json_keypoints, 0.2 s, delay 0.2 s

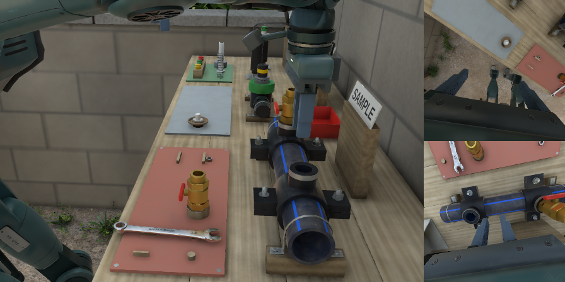R 555 -249 162, 1 0 -100, 30 95 0, 25. L 415 205 263, 0 0 -100, 0 -100 0, 110. Base. Camera 237 -776 413, 27 86 -42, 95 -30 1
{"right": {"points": [553.3, -248.9, 282.2, 547.8, -270.5, 162.1, 561.6, -227.4, 162.2]}, "left": {"points": [415.3, 204.5, 382.8, 415.4, 139.6, 262.7, 415.4, 269.6, 262.8]}, "base": [0.0, 0.0, 0.000]}

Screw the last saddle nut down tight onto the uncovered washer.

{"right": {"points": [530.8, -190.5, 271.7, 541.5, -210.3, 151.7, 522.8, -169.2, 151.8]}, "left": {"points": [415.3, 204.5, 383.0, 415.5, 139.6, 262.9, 415.4, 269.6, 263.0]}, "base": [0.0, 0.1, 0.000]}
